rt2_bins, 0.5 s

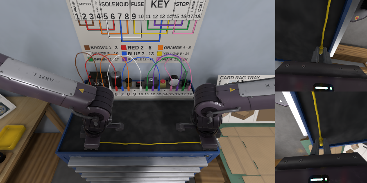R 379 -279 31, 3 -31 -95, 100 -5 5, 11. L 377 190 32, 3 31 -95, -100 -6 -5, 11. Base. Head 0 46. Camera 140 -1 584, 69 0 -72, 0 -100 0

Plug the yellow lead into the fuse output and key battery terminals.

0 142 130 154 181 95 85 255 141 123 153 75 95 170 255 128 128 128 128 128
